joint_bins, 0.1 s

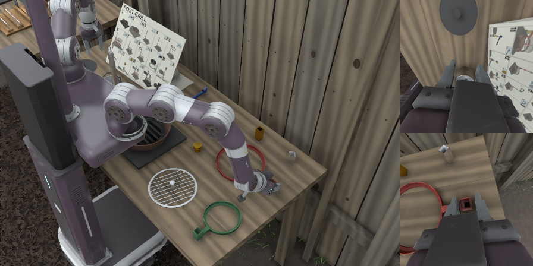R joints 62 73 10 81 -78 -41 23, 420 -559 34, 72 1 -69, -1 -100 -2, 40. L joints 45 46 -12 128 0 18 30, 306 431 161, -1 -1 -100, 96 -26 -1, 50. Torso joints 706. Base. Camera -490 -1172 1427, 46 51 -73, 74 -67 0

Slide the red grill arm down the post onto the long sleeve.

128 128 128 128 128 128 128 0 128 128 128 128 128 128 128 135 128 128 128 128
